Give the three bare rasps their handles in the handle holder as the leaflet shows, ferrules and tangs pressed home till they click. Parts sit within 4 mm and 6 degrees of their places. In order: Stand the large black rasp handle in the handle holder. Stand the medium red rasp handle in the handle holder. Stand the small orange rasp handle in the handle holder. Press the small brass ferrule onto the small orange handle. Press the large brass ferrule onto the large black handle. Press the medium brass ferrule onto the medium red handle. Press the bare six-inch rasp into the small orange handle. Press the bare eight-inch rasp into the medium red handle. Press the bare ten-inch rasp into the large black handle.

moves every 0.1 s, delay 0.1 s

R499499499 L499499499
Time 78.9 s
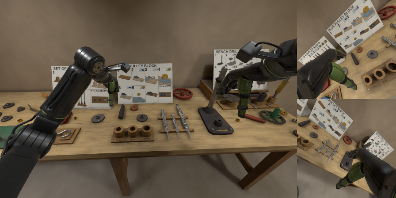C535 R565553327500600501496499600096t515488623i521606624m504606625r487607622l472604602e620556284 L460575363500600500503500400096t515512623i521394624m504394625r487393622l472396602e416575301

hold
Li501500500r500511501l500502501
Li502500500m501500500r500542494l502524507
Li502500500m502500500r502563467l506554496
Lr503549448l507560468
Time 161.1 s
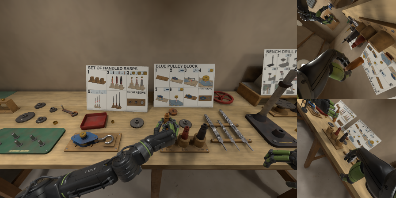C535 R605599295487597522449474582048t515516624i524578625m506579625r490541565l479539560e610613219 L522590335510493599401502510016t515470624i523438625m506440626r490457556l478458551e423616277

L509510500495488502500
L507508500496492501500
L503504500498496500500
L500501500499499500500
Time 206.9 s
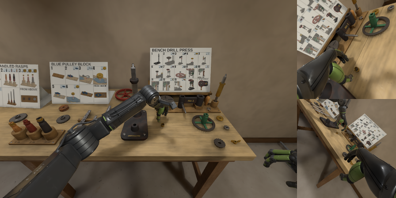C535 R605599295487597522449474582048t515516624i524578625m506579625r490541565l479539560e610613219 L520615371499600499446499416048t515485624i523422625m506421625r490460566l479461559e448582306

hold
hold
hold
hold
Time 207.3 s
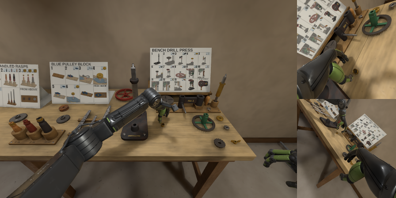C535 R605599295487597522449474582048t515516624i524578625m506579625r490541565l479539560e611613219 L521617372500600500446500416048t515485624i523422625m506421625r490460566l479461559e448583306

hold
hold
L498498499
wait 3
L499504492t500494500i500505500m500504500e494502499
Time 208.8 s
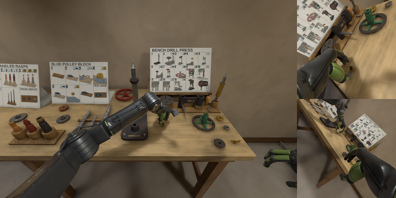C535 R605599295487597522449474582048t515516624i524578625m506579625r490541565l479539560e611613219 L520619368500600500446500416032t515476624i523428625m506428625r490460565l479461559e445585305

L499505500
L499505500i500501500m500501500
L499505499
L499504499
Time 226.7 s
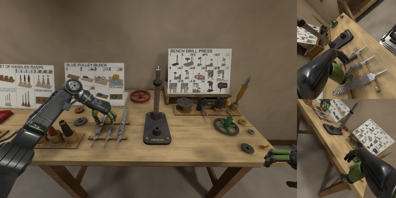C535 R606599295487597522449474582048t515516624i524578625m506579625r490541565l479539560e611613219 L445609355500600500400500495048t515485624i524422625m506422625r490460566l479461560e402583290

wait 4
L499499499
L498499499
hold
hold
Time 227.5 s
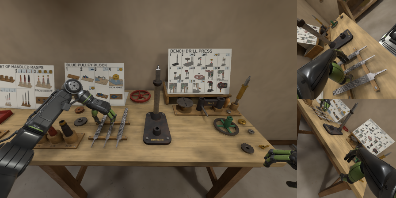C535 R606599295487597522449474582048t515516624i524578625m506579625r490541565l479539560e611613219 L444609355500600500400500495048t515485624i524422625m506422625r490460566l479461560e401583290

hold
L503507500500501500500t500494500i500505500m500505500
L505515500500502500500
L506520500500502500500t500495500i500505500m500505500
L505520501500502500500i500501500m500501500
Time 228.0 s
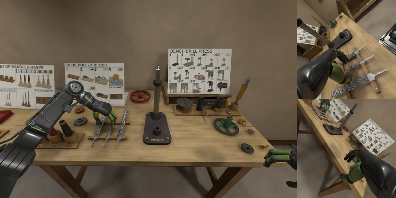C535 R606599295487597522449474582048t515516624i524578625m506579625r490541565l479539560e611613219 L446615355500600500400500497038t515480624i524427625m506426625r490460566l479461560e403585290

L503519500t501493499i500504499m500503499r500500499l500500499
L502516500t500498500i500502500m500502500r499500500l499500500
L501509500t500492498i500505499m500505499r500500499l500500499
Lt500498500i500501500m500501500r500500501l500500501
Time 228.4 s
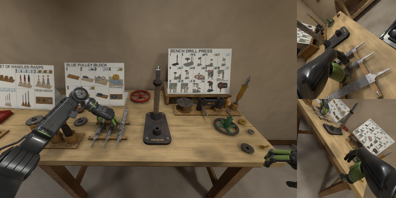C535 R606599295487597522449474582048t515516624i524578625m506579625r490541565l479539560e611613219 L447622356500600499400500498031t515476624i524429625m506429625r490460565l478461559e404588289

L499499499t500503500i500499500
Lt500505501m500498501
hold
L499501500
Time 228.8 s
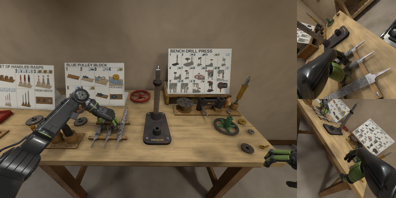C535 R606599295487597522449474582048t515516624i524578625m506579625r490541565l479539560e611613219 L447622356500600499400500498032t515477624i524429625m506429625r490460566l478461560e404588289

L499504500
L500505499
L500504499
L500503499
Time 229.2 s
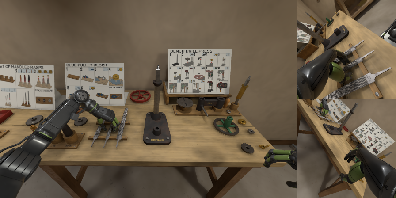C535 R606599295487597522449474582048t515516624i524578625m506579625r490541565l479539560e611613219 L447624356500600499400500498033t515477624i524429625m506429625r490460566l478461560e404589289

L499502500
L499502500
L500502500
L500503499
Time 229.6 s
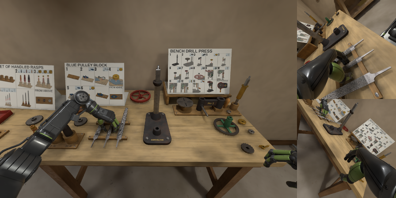C535 R606599295487597522449474582048t515516624i524578625m506579625r490541565l479539560e611613219 L447625356500600499400500498033t515477624i524429625m506429625r490460566l478461560e405589289

L499503499
L499499499
hold
hold
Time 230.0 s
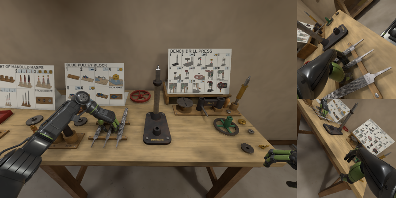C535 R606599295487597522449474582048t515516624i524578625m506579625r490541565l479539560e611613219 L447625356500600499400500498033t515477624i524429625m506429625r490460566l478461560e405589289

hold
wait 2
L500497500
L500495500
L500494499
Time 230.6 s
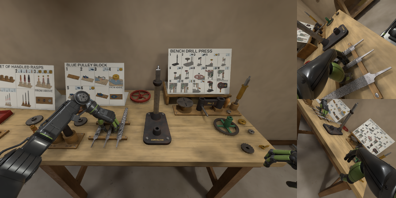C535 R606599295487597522449474582048t515516624i524578625m506579625r490541565l479539560e611613219 L447624356500600499400500498033t515477624i524429625m506429625r490460566l478461560e405589289

L500495499
L500496499
L500498500500501500500
hold
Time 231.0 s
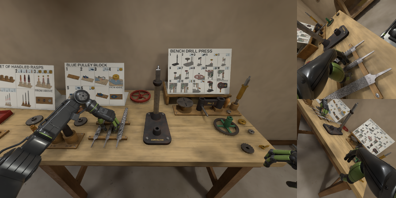C535 R606599295487597522449474582048t515516624i524578625m506579625r490541565l479539560e611613219 L448623356500600499400500499033t515477624i524429625m506429625r490460566l478461560e405588289

Lt500495500i500504500m500505500
hold
Lt500495500i500504500m500506500
Lt500496500i500504500m500505500
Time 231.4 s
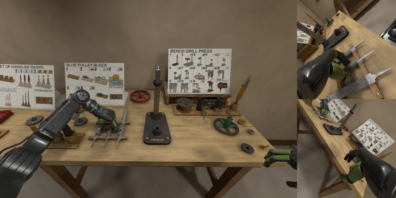C535 R606599295487597522449474582048t515516624i524578625m506579625r490541565l479539560e611613219 L448623356500600499400500499024t515473624i524433625m506434626r490460566l478461560e405588289

Lt500496500i500504500m500505500
Lt500496500i500504500m500506500
Lt500496500i500504500m500506499
Lt500501500i500504500m500501499
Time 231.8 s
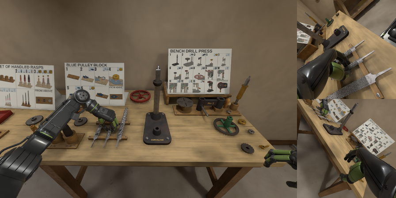C535 R606599295487597522449474582048t515516624i524578625m506579625r490541565l479539560e611613219 L448623356500600499400500499015t515470625i524438625m506440626r490460566l478461560e405588289

Li500504500
Lt500496499i499500500m500503499
Lt500489497i499502499m500505498r500500498l501500498
Lt501484496i499504498m500507498r500500497l501500497
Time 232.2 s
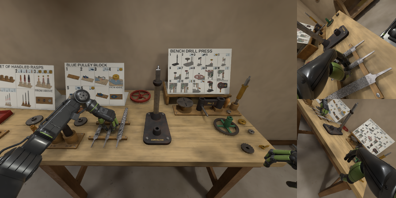C535 R606599295487597522449474582048t515516624i524578625m506579625r490541565l479539560e611613219 L448623356500600499400500499014t515469624i523439625m506440625r490460565l479461559e405588289

Lt501484495i499506498m500508497r500500497
L500497499t501485496r500500497l501500497
L500487499t501486496r500500497
L498475500502500500500r500500497l501500498
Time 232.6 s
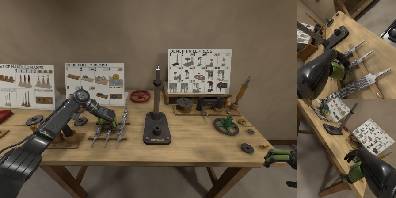C535 R606599295487597522449474582048t515516624i524578625m506579625r490541565l479539560e611613219 L448621356500600499400500499013t515468624i523439625m507440626r490460562l479461556e405588290

L494463501507500500500r500500497l500500498
L489456502511500500500
L484452503515499500500r500499497l500500498
L480451504518499500500
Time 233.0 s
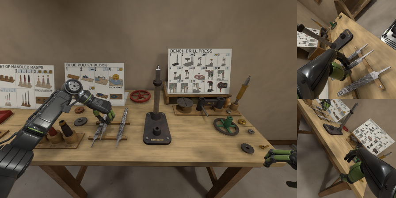C535 R606599295487597522449474582048t515516624i524578625m506579625r490541565l479539560e611613219 L444603357499599515400500499013t516468624i523439625m507440626r490460559l479461553e399582288

L477451504518500500500
L476452503518500500500m499509496r499499499l500499499
L474453503518500500500
L472455502518500500500
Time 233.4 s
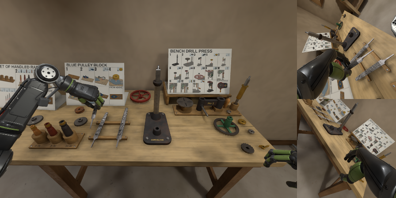C535 R606599295487597522449474582048t515516624i524578625m506579625r490541565l479539560e611613219 L432580360498589545400499498013t516468624i523439625m507440625r490459557l479460552e392576283

L469456500519500500500r500499499l500499499
L467457499519500500500e482488483
L464460497518500500500
L462463495518500500500
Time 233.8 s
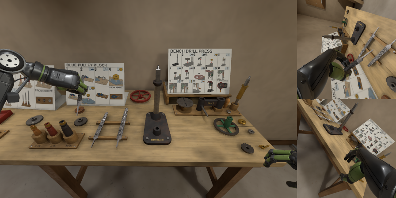C535 R606599295487597522449474582048t515516624i524578625m506579625r490541565l479539560e611613219 L419563360498576565400499498013t516468624i523439625m507440625r490458556l478459551e385572276

L459468493519499500500
L457472491519499500500
L454479487518500500500
L452487483518500500500
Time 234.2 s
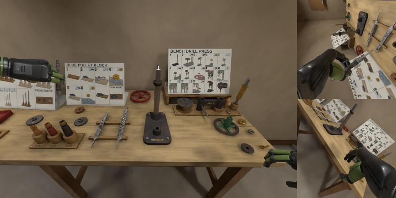C535 R606599295487597522449474582048t515516624i524578625m506579625r490541565l479539560e611613219 L400550357497554584400500497013t516468624i523439625m507440625r490458556l478459551e378572265

L453497481518500500500
L456504479517500501500
L462512479516500501500e497525468
L467518480515500500500e505534480
